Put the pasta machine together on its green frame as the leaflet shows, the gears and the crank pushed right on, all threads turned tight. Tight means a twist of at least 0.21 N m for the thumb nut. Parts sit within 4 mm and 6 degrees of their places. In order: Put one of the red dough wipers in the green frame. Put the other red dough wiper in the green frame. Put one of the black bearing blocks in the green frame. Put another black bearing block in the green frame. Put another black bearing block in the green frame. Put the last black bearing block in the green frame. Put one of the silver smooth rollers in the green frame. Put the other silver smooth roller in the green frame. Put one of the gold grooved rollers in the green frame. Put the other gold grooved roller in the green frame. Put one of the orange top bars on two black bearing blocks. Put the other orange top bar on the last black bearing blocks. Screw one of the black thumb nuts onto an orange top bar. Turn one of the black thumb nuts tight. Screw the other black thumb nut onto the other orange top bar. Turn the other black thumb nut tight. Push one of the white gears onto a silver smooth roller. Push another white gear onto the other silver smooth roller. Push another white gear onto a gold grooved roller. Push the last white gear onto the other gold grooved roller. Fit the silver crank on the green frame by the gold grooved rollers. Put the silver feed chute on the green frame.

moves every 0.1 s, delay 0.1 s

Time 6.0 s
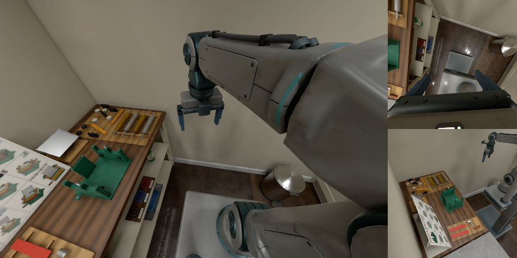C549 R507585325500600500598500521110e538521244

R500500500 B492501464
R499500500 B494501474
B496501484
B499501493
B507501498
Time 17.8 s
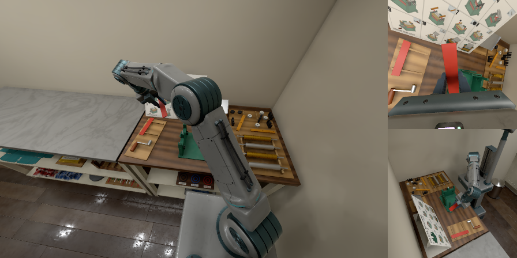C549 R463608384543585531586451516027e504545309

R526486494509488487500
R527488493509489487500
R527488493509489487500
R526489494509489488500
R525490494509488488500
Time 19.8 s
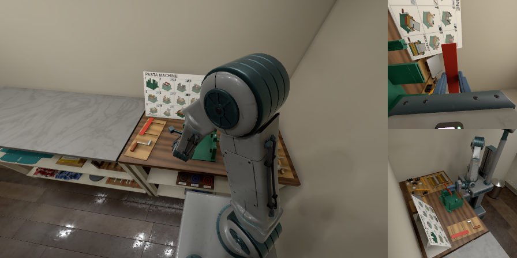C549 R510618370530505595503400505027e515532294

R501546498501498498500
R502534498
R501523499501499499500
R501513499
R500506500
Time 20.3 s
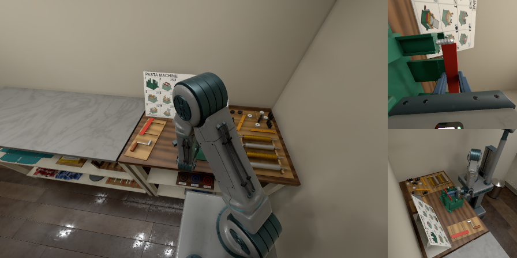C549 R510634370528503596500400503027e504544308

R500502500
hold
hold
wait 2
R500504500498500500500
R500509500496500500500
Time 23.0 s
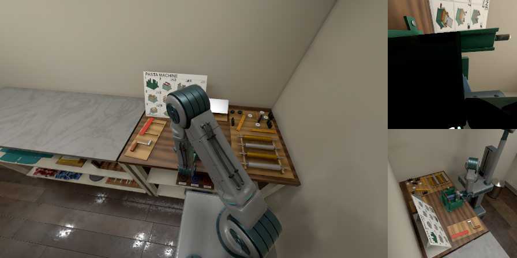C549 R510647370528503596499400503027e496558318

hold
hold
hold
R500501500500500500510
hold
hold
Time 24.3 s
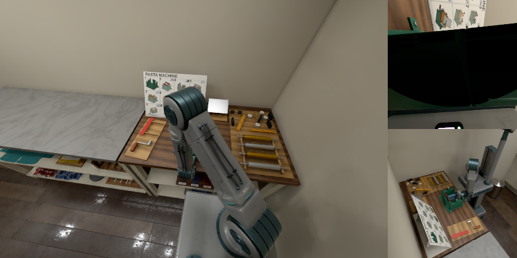C549 R510646366528502596500400503037e496558317

R499461499500500499500
R497456502499499499500
R494452506498499498500
R493447508498498497500
R492445509498498496500
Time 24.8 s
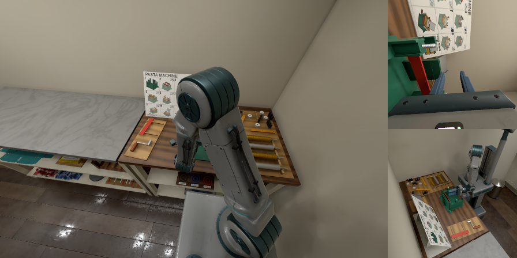C549 R507624367527504596497400504037e507538302

R491445508497498496507
R488446509496498496500
R484449508495496494500
R478462506492494491500
R472478504490493488500
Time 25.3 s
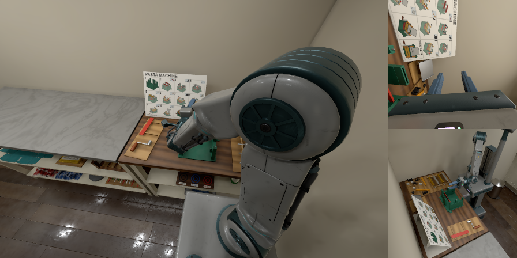C549 R501596372522509597488401512044e527523277

R467495504489492486500
R465506505489492486500
R464512506488492486500
R463512506488492486500
R462512507489492486500
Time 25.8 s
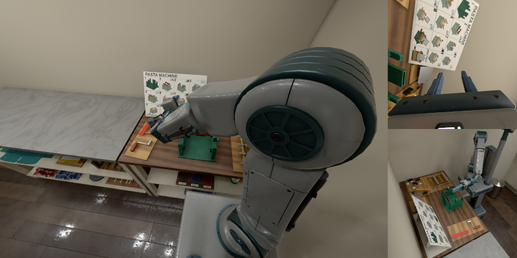C549 R481597375512527595459414530044e526523276

R461512508489492487500
R461513509488492487500
R461513509488492486500
R461514509488492486500
R461516509488491486500
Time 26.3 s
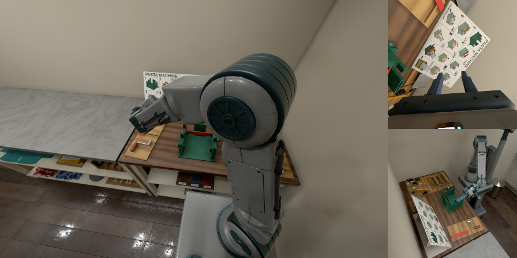C549 R460604380508545589434435539044e516528286

R463519509489491487500
R465524509489492487500
R466530509489492486500
R467535509489492486500
R470541509489492487500
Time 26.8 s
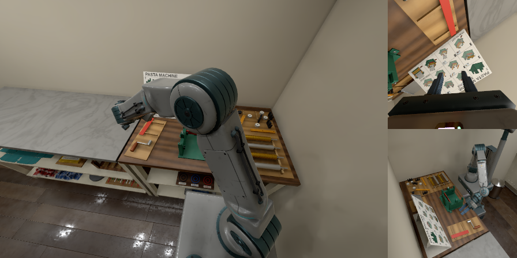C549 R441618384509561579416463539044e503540300

R472546508489492487500
R474549508489492488500
R477550507490493489500
R479548506491493490500
R481543506492494490500
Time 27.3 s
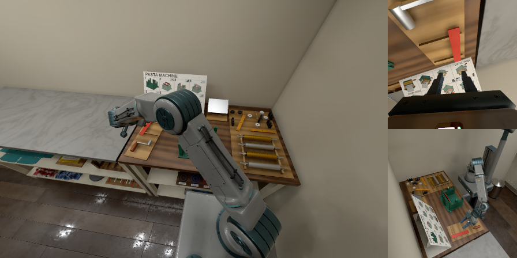C549 R428643388514573567406490532044e489560313

R486533505494495492500
R491523503496497495500
R495511501498498498500
R497505501499499499500
hold
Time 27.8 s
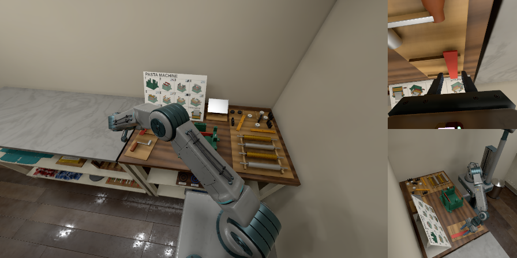C549 R423655390518576562404501527044e483571317

hold
hold
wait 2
R502506504
R503512508
R503514511499500500500
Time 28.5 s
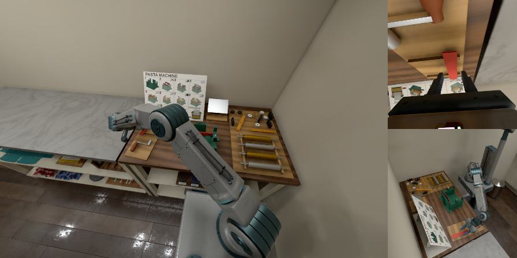C549 R423655391518576562404501527044e483572318

R502511509
R502507506
R501504503
R501502501
hold
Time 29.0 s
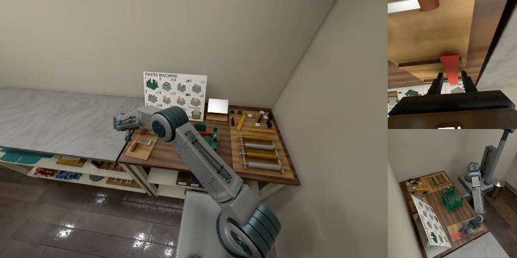C549 R424661395518577562404501527044e483576320

R500500500
R500500500500500500460
R500500500500500500460
R500500500500500500473
hold
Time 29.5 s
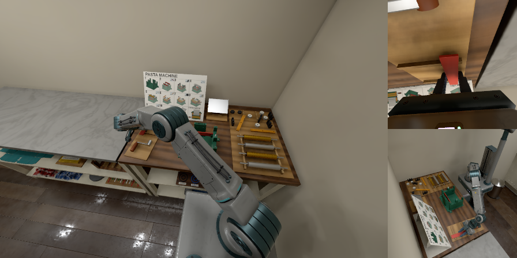C549 R424661395518577562404501527027e483576320

hold
hold
R502490499501501501500
R503478498502502502500
R507463497505504503500
R510454495507506504500
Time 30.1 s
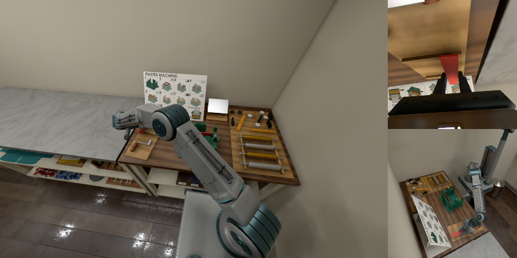C549 R425655394517576563404498529027e484573319

R512449493509507506500
R513448493510508506500
R514447493510509506500
R515448492510509507500
R519450490511509507500
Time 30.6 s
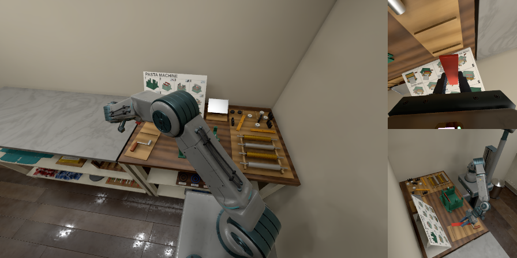C549 R432628391519566573410482540027e490555310

R523454488512510508500
R525460486513511508500e518474478
R526465484513511508500
R528471484513511508500
R529475483513510508500
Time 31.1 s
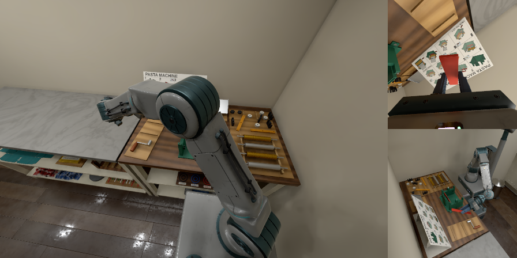C549 R446604383526549583425457549027e500538295

R530479482512510508500
R531482481512511508500
R531486481513511508500
R531489481513511508500
R531494482513511509500
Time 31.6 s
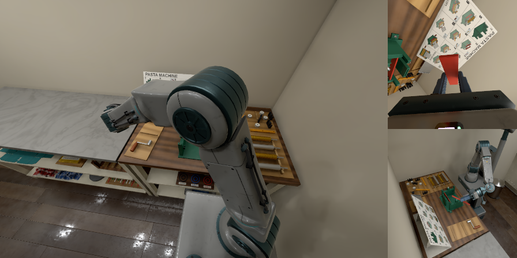C549 R462596373535534587442435549027e508531285

R531498482513511509500
R530503481512511508500
R530508481512511508500
R530514481513511508500
R530520482513511508500
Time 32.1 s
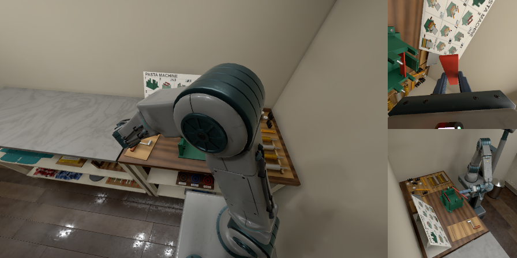C549 R476597364547521586461418541027e509529282

R529527482512511509500
R529533482512511509500
R528537482513511509500
R528539482513511508500
R528539481512511508500
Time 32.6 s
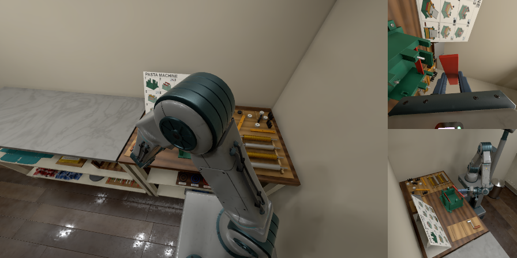C549 R492613354560509579481405525027e502534285

R528537481512510509500
R525534483512509508500
R522530486510509507500
R516523490507507505500
R511515493504504504500
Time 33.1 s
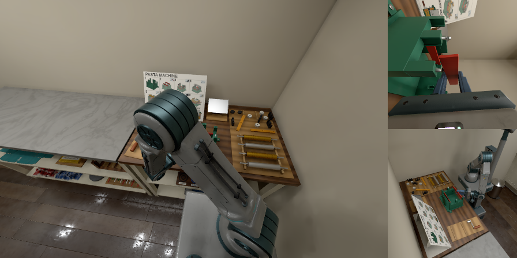C549 R505632345573502569498400506027e487547294

R506508495502502502500
R503504497501501501500
hold
R501500500
hold
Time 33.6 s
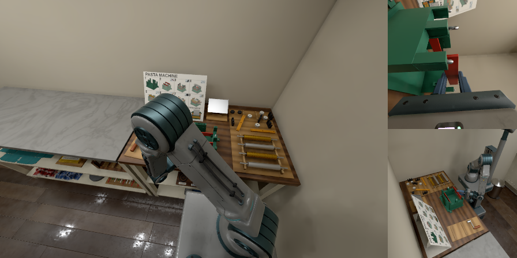C549 R507635343574502567500400504027e486549295

hold
hold
R500504500498500501500
R500508500496500501500
R501511500495500501500
R500512501494500501500
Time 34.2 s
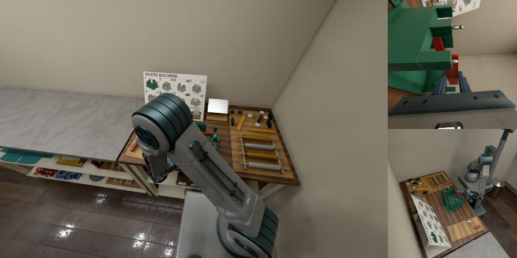C549 R507637343574505567501400507027e486549295

R500513501489500502500
R500514501485500503500
R501512501486500502500
R500508501489500501500
R500504502494500501500
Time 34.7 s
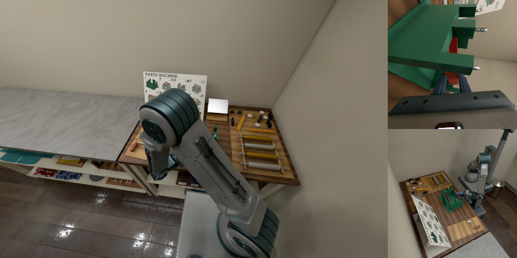C549 R507644344574521564504404528027e489547297

R501501502499500501500
R501502501507500500500
R500502499514500498500
R499502499511500498500
hold
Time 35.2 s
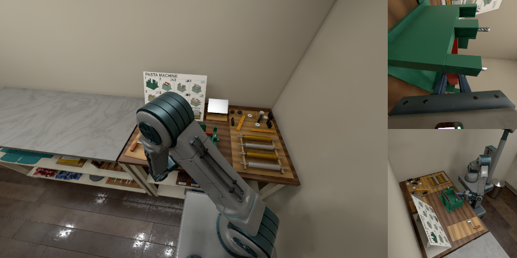C549 R507645344574514566502402518027e485551298

hold
hold
hold
R501502499507500499500
R501505498513500498500
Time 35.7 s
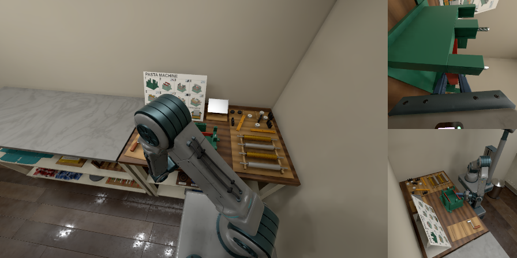C549 R507645344574511566502401514027e483553299

R499506498511500498500
R499505499
R501503499501500500500
hold
hold
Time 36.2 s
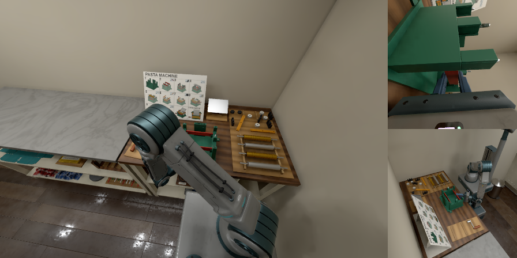C549 R507647343574503567501400504027e478559299

hold
R500500499500500500510
hold
R500500500
hold
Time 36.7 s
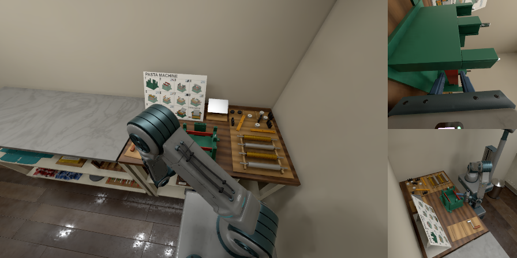C549 R507647343574503567500400504037e478559299

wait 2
R499498493
R499495486
R499485488
R500474494500501501500
R505467501499502504500
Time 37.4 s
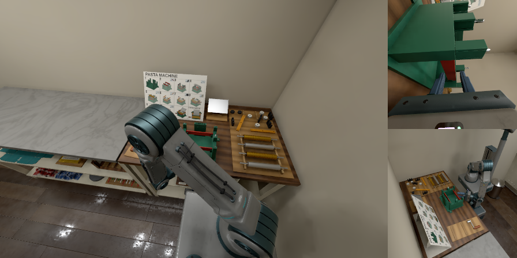C549 R507643339574503567501400504037e481553295

R509466507498503507500
R514469512496505511500
R518472516495507515500
R521477519495507516500
R522483521495507516491
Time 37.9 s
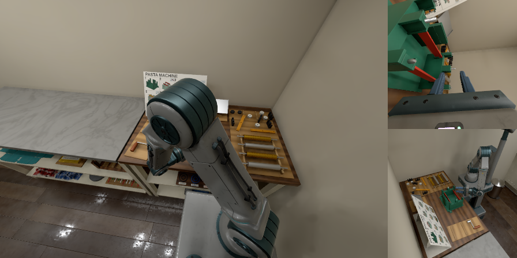C549 R513627345577522560520403509037e504534289

R523489522495507516500
R525493524495507516500
R526496525495507516500
R526499526495507516500
R526501526495507516500
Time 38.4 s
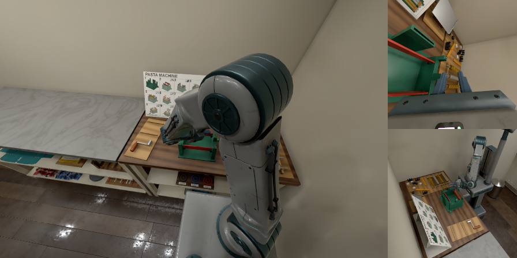C549 R525623356574547547547413513028e519527286

R527503527495507516500
R527505527495507516500
R526507527495507516500
R525509526495507517500
R524511525495507517500
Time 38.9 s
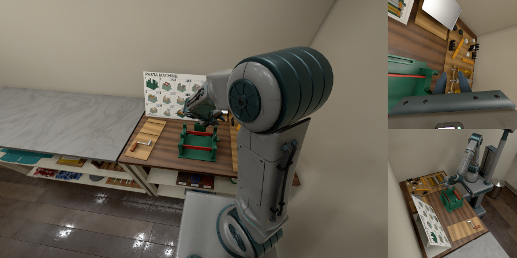C549 R539625370562571532572432513028e528526289

R524513525495507516500
R523515525495507516500
R523517525495507516500
R523518524495507516500
R522520524495507517500
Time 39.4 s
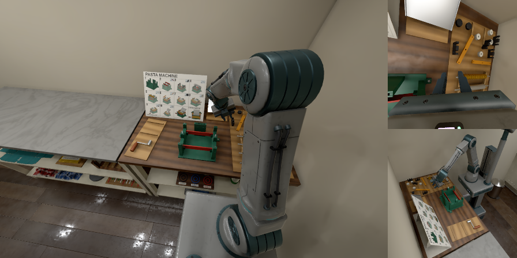C549 R552632383541590517590458507028e536530301

R521521523495507517500
R521521523495507516500
R520520523495507515500
R517518520496506514500
R514514516497505512500
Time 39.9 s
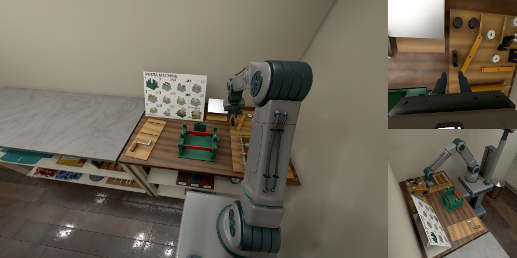C549 R564644397511599503599489495028e553543320

R509509510498503508500
R506506506498502504500
R503503504499501502500
R501502502
hold
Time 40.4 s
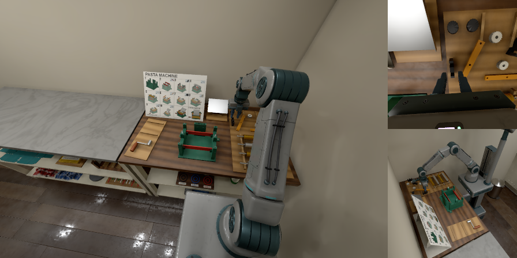C549 R568648401500600499600500491028e558549324

R500500500500500500500
hold
hold
hold
R500507500
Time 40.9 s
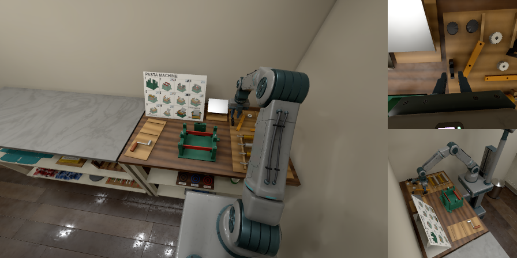C549 R568648401500600499600500491028e558549324

R500515501
R500518501
R499517501
R499514500
R500512500
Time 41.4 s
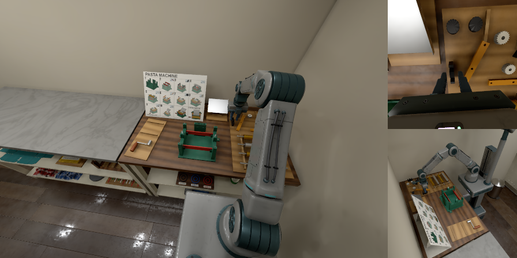C549 R568655402500600499600500491028e559551327

R501508500
R500504500
hold
hold
R500500500500500500472
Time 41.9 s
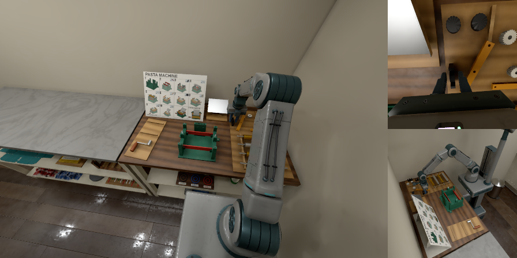C549 R568659402500600499600500491028e559553328

hold
hold
hold
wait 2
R498491498
R495480494
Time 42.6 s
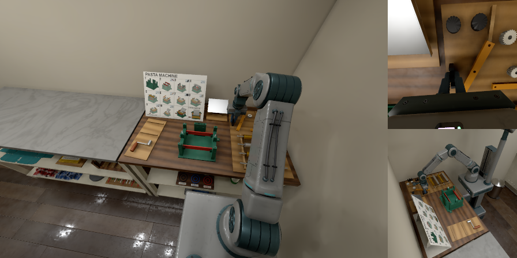C549 R568659402500600499600500491011e559553328

R487471485500501500500
R479468476
R474465471500501500500
R471464468
R470466466499501500500
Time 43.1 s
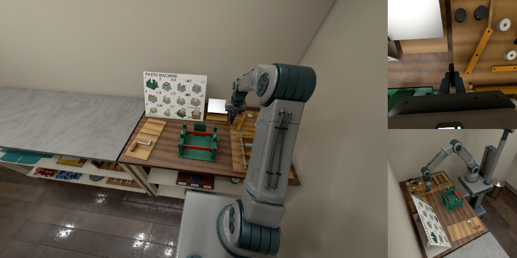C549 R558642391500600500599500490011e552538313

R469469465
R468473464500502501500
R466477462
R467484462499501500500
R469491465499501500500
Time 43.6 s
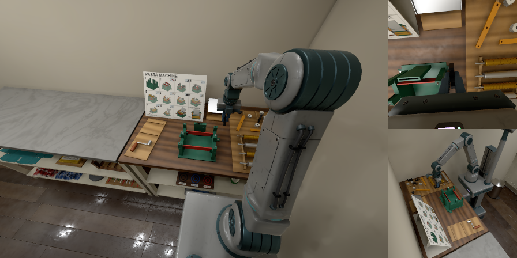C549 R543628374500600500599500487011e546528296

R476499474
R484503482
R491505491
R496503496
R499501498
